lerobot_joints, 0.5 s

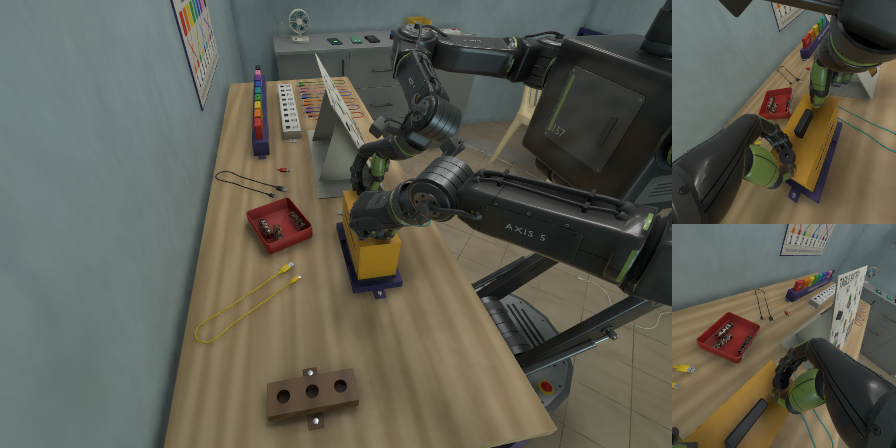R joints 96 15 -98 98 65 -109 156, 509 -68 139, 26 10 -96, 33 -95 -1, 19, tips 15 30 124, 24 63 125, 6 65 125, -10 43 56, -22 42 51. L joints 99 41 -104 96 105 -42 13, 511 70 140, -20 -22 -96, -75 67 0, 18, tips 16 -31 124, 24 -64 125, 6 -65 125, -10 -43 56, -22 -42 51. Torso joints 372. Base. Camera 671 503 566, -13 -73 -67, -98 18 0
{"right_j1.pos": 95.9, "right_j2.pos": 14.8, "right_j3.pos": -97.8, "right_j4.pos": 98.3, "right_j5.pos": 65.1, "right_j6.pos": -109.5, "right_j7.pos": 156.1, "right_grip.pos": 19, "right_thumb_x.pos": 15.0, "right_thumb_y.pos": 29.9, "right_thumb_z.pos": 124.2, "right_index_x.pos": 24.0, "right_index_y.pos": 62.5, "right_index_z.pos": 124.9, "right_middle_x.pos": 6.5, "right_middle_y.pos": 64.5, "right_middle_z.pos": 125.0, "right_ring_x.pos": -10.5, "right_ring_y.pos": 42.6, "right_ring_z.pos": 56.1, "right_little_x.pos": -21.9, "right_little_y.pos": 41.5, "right_little_z.pos": 51.1, "left_j1.pos": 99.0, "left_j2.pos": 41.3, "left_j3.pos": -103.8, "left_j4.pos": 96.0, "left_j5.pos": 105.1, "left_j6.pos": -42.0, "left_j7.pos": 12.9, "left_grip.pos": 19, "left_thumb_x.pos": 15.9, "left_thumb_y.pos": -31.1, "left_thumb_z.pos": 124.2, "left_index_x.pos": 23.9, "left_index_y.pos": -64.2, "left_index_z.pos": 125.4, "left_middle_x.pos": 6.1, "left_middle_y.pos": -64.9, "left_middle_z.pos": 124.9, "left_ring_x.pos": -10.0, "left_ring_y.pos": -42.8, "left_ring_z.pos": 56.3, "left_little_x.pos": -21.6, "left_little_y.pos": -41.7, "left_little_z.pos": 51.0, "t1.pos": 372.1, "forward.pos": 0.0, "left.pos": 0.0, "turn_left.pos": 0.0}

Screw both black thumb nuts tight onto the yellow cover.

{"right_j1.pos": 100.6, "right_j2.pos": 23.7, "right_j3.pos": -102.5, "right_j4.pos": 108.9, "right_j5.pos": 59.9, "right_j6.pos": -93.0, "right_j7.pos": 139.1, "right_grip.pos": 34, "right_thumb_x.pos": 15.3, "right_thumb_y.pos": 22.0, "right_thumb_z.pos": 124.3, "right_index_x.pos": 24.0, "right_index_y.pos": 70.3, "right_index_z.pos": 124.9, "right_middle_x.pos": 6.4, "right_middle_y.pos": 72.4, "right_middle_z.pos": 125.6, "right_ring_x.pos": -10.5, "right_ring_y.pos": 40.6, "right_ring_z.pos": 58.1, "right_little_x.pos": -21.9, "right_little_y.pos": 40.5, "right_little_z.pos": 53.1, "left_j1.pos": 102.2, "left_j2.pos": 41.8, "left_j3.pos": -107.4, "left_j4.pos": 99.9, "left_j5.pos": 97.0, "left_j6.pos": -39.1, "left_j7.pos": 27.9, "left_grip.pos": 33, "left_thumb_x.pos": 15.9, "left_thumb_y.pos": -23.0, "left_thumb_z.pos": 124.4, "left_index_x.pos": 23.4, "left_index_y.pos": -71.8, "left_index_z.pos": 125.6, "left_middle_x.pos": 5.6, "left_middle_y.pos": -72.2, "left_middle_z.pos": 125.2, "left_ring_x.pos": -10.0, "left_ring_y.pos": -40.8, "left_ring_z.pos": 58.3, "left_little_x.pos": -21.6, "left_little_y.pos": -40.7, "left_little_z.pos": 52.0, "t1.pos": 368.9, "forward.pos": 0.0, "left.pos": 0.0, "turn_left.pos": 0.0}
